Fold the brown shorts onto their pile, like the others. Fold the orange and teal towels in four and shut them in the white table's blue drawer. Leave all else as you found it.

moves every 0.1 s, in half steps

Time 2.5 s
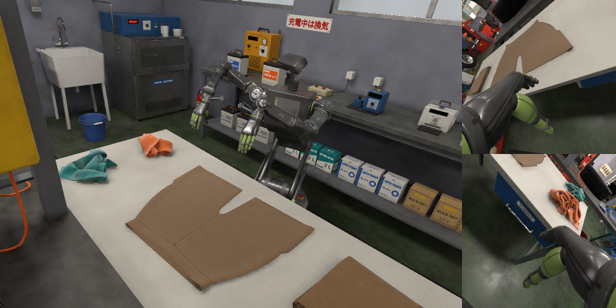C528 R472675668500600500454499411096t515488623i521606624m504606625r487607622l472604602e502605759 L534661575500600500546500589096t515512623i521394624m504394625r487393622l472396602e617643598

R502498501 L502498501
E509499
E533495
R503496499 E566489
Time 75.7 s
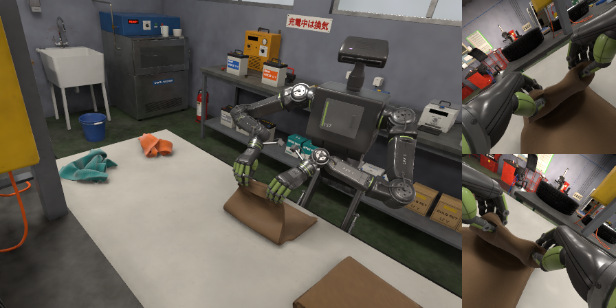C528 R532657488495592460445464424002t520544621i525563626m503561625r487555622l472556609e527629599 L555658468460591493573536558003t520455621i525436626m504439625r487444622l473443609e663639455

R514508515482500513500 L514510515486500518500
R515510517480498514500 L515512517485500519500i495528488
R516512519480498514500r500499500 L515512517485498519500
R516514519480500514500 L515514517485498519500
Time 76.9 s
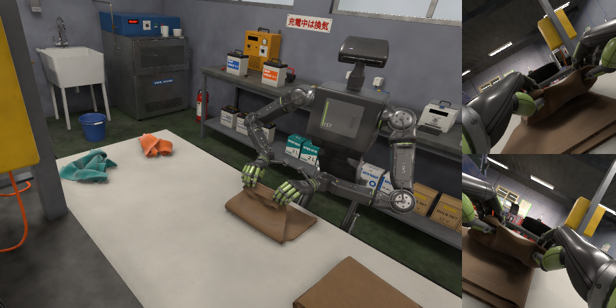C528 R539668497471560425465421450002t520545621i525564626m503561625r487555622l472556609e548647620 L563669478427560466547579538001t519454621i522435626m504440625r487445622l473443609e680658470

R512522512486500512500 L512522510488500512500l500501500
R511516508491500509500 L509514509491500509500
R506506504495500504500 L506506504496500506500
R503500501
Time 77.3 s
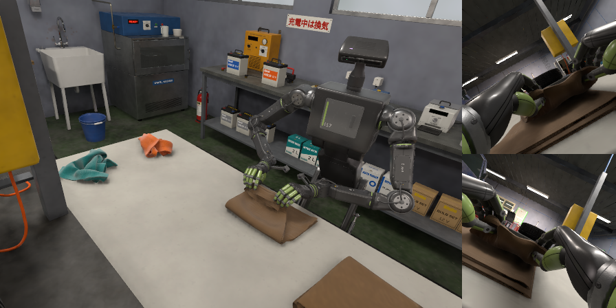C528 R541672499468552421470415456002t520545621i525564626m503561625r487555622l472556609e553650621 L564673479423552463541585533001t519454621i522435626m504440625r487445622l473443609e682660473

L502498499
hold
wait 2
R507498505498500501500 L506498504498500501500
R512498510496500502500 L511500508
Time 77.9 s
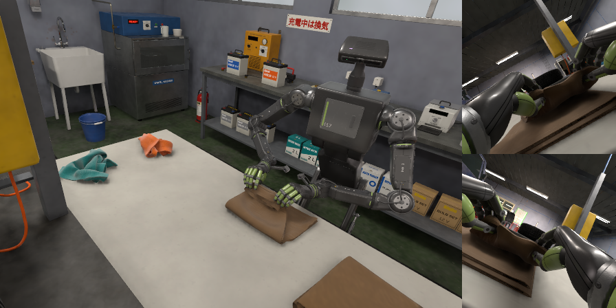C528 R542672500468552421470415457002t520545621i525564626m503561625r487555622l472556609e553650621 L565673480423552462541585533001t519454621i522435626m504440625r487445622l473443609e682660473

R516498514497500504500 L515500513497498504500
R520500517497500504500 L517500516
R521500521495500503500 L518500518497500504500
R521500521495500503500 L518500518495500504500e507500501
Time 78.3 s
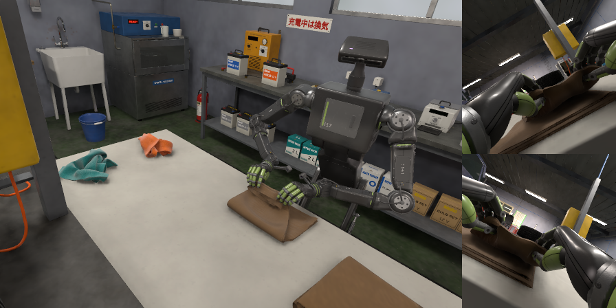C528 R545672504467548419471413460002t520545621i525564626m503561625r487555622l472556609e555649624 L568673483422549461539587531001t519453621i522435626m504440625r487445622l473443609e684661475

R520500519497500504500 L518500518
R520500517497500504500 L517500516497500504500
R516498514496500502500 L513502514497500504500
R512498512496500502500 L509500509
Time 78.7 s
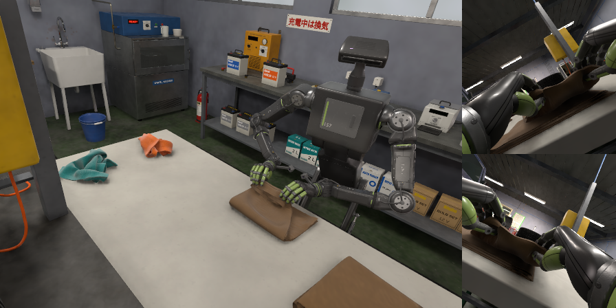C528 R549672507466546418473412462002t520545621i525564626m503561625r487555622l472556609e556648626 L571673487421546460537588530001t519453621i522435626m504440625r487445622l473443609e685662476

R507500505 L506498504
hold
R502498499
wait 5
L500500500
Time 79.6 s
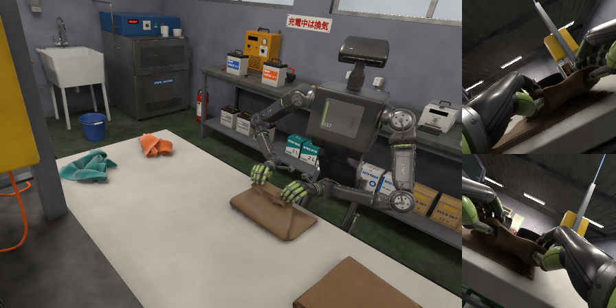C528 R549673508466546418473411462002t520545621i525564626m503561625r487555622l472556609e556648627 L572673487421546460537588530001t519453621i522435626m504440625r487445622l473443609e686662476

hold
L502498499
hold
Rt501531481i495472488 Lt502469480
Rt501530482m501488495 Lt502470481i498528488
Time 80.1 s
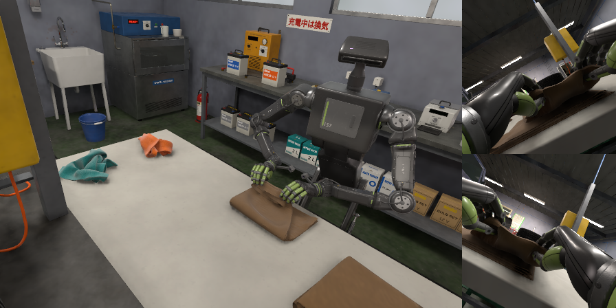C528 R549673508466546418473411462002t519546621i522564626m503561625r487555622l472556609e556648627 L572673487421546460537588530001t519453621i522435626m504440625r487445622l473443609e686662476

R502498499502500499500t500527485i496474490 Lt501473484i498526490m501511495r500499500l500499500
R503498501t499514494i499481494m501493497r500501500l500502500 L502498499502500499500t499487494i500519494m501507497r500498500l500498500
R503496501502500499500t497494502i502493498m501500500r500506500l500506500 L503498501t497507502i501508498m500501500r500494500l500494500
R503496501504500498500t496488503i504497499m501502501r500507500l500507500 L504496503501500497500t496513503i499504499m500499500r500494500l500494500
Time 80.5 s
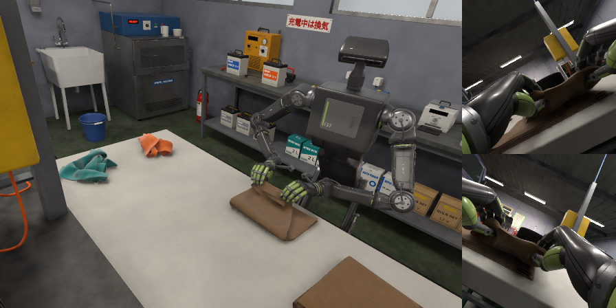C528 R549672508466547419472412461007t518540623i520563626m503560625r487559622l472560609e556648627 L572673487421547460537588530007t518460623i522437626m504439625r487441622l473439609e686662476

R504496503t495484502i502500498m501505500r500508500l500508500 L504496503t495516503i499500499m500496500r500493500l500493500
R504496503502500499500t497488501i501502499m501505500 L503496501502500499500t497513501m500495500l500495500
R504496503504500498500t498488500i500505500m501506500r500505500l500506500 L505496502504500498500t498512500i500494500m500494500r500494500l500494500
R504494503506500495500t499494500m500503500 L505494502505500496500t500505500i500496500m500497500
